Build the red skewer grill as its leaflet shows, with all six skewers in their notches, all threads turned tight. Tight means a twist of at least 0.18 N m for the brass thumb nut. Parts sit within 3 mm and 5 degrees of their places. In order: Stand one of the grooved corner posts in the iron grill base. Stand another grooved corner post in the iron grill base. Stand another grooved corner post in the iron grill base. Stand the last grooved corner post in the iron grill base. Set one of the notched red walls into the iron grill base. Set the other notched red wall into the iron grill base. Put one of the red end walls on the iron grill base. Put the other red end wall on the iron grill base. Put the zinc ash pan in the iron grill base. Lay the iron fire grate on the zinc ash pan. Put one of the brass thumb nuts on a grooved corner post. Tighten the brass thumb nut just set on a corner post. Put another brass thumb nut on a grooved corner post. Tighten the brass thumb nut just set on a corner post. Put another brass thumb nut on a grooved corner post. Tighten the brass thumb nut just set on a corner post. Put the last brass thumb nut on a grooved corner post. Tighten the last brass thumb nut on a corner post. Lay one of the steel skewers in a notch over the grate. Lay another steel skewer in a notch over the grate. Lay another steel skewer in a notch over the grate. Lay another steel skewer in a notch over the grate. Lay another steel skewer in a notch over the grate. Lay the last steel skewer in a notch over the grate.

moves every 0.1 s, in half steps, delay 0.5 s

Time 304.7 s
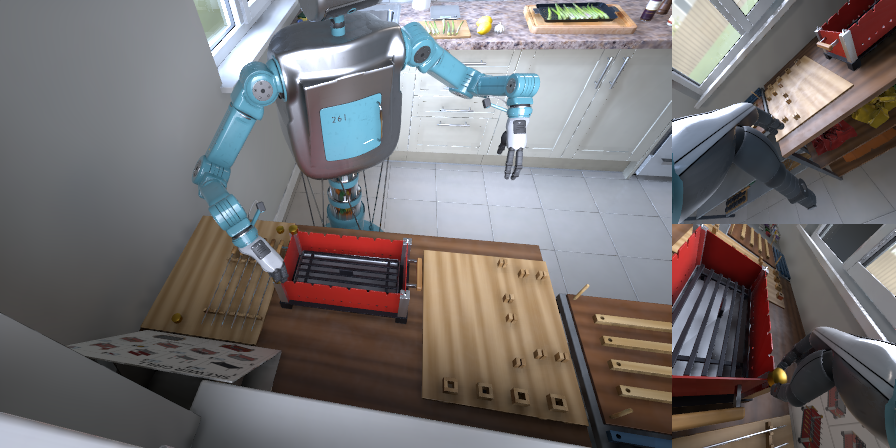C550 R445690366500600500570500428010t511529624i518564625m506545563e391661440 L616676451500600500506500600096t515513623i521396625m504394625e603656539

R498494500500510500500i505474489
R498494500500510502500
R500500500500498500500
hold
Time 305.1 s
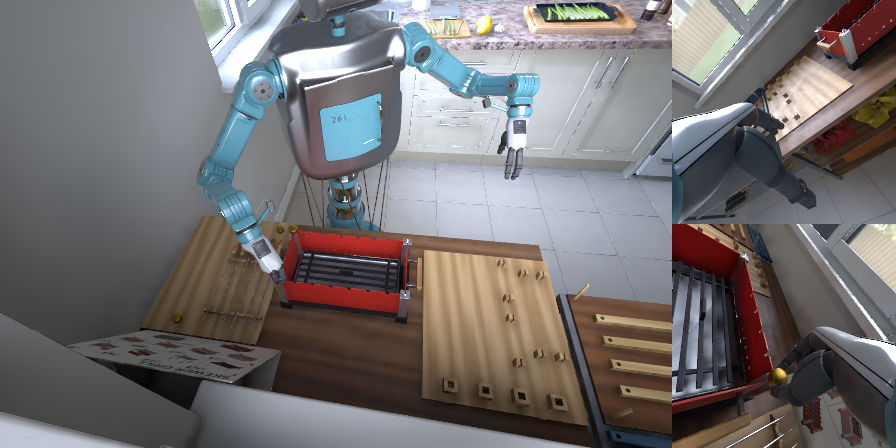C550 R445691366500600500556500417010t512529624i516564625m506545563e393664442 L616676451500600500506500600096t515513623i521396625m504394625e603656539

hold
hold
hold
hold
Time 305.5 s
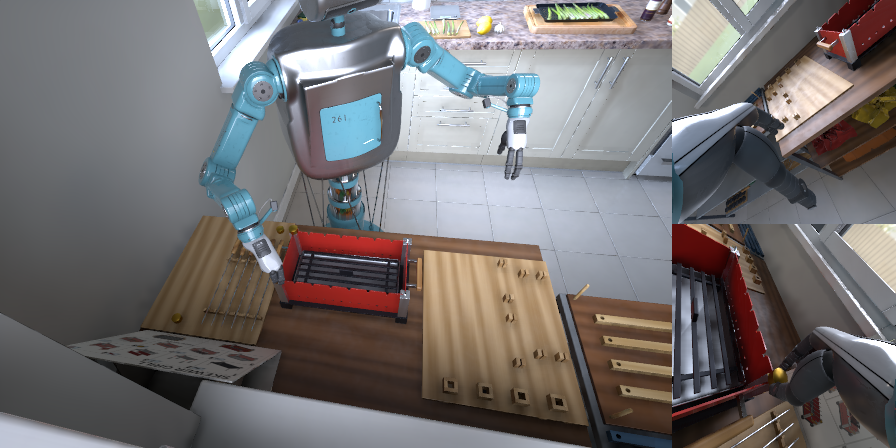C550 R445691366500600500550500413010t513529624i515563624m507545563e394665443 L616676451500600500506500600096t515513623i521396625m504394625e603656539

hold
R500498502500496500500t506519494i502483494
R500498502500490500500t501503499i500497499
R500498500t500499500i500501500
R500494500t500499500i500501500
R500482500t500499500i500501500
